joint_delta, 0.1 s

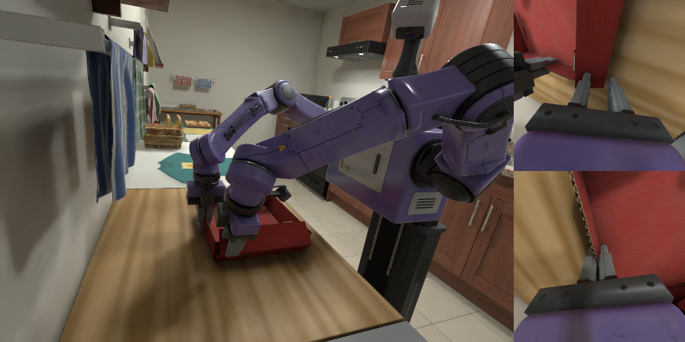R joints 117 -5 34 64 -12 -72 -32, 584 -27 21, 0 0 -100, -100 0 0, 8. L joints 133 25 27 91 -2 -56 29, 552 145 73, 1 -41 -91, -2 91 -41, 33. Torso joints 646. Base. Camera 690 623 393, -33 -90 -30, -94 31 11

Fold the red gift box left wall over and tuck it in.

R499498499499499503503500 L498499501499501499499501 B500500500
